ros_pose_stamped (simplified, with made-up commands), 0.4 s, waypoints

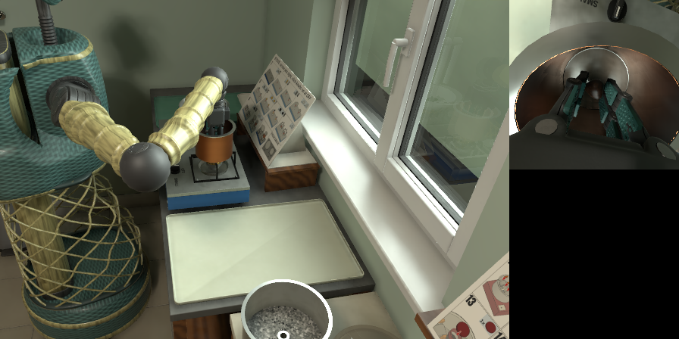R 479 -376 196, 1 0 -100, 25 97 0, 30. Base. Camera -42 -1590 1006, 40 72 -57, 89 -46 5
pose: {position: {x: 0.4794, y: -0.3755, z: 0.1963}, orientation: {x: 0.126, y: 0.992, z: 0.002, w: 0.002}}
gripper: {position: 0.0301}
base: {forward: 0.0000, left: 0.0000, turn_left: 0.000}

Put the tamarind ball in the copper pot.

pose: {position: {x: 0.4790, y: -0.3755, z: 0.1839}, orientation: {x: 0.126, y: 0.992, z: 0.002, w: 0.003}}
gripper: {position: 0.0291}
